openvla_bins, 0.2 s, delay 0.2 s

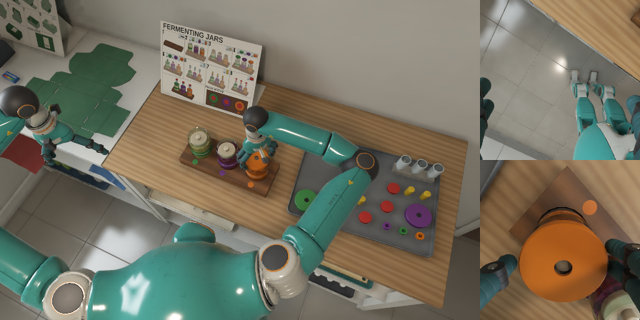R 61 -4 1076, 7 46 88, -92 37 -12, 86, tips 0 -51 145, 12 51 147, -12 53 147. L -453 -15 882, 7 45 89, 99 -13 0, 126, tips 0 75 145, 12 -74 147, -12 -74 147. Base. Camera 1088, -7 -45 -89

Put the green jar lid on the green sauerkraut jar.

128 125 121 128 128 128 192 128 126 128 128 130 128 128 130 128 128 128 128 128 128 128 255 128 128 128 128 128 128 128 128 128 128 128 128
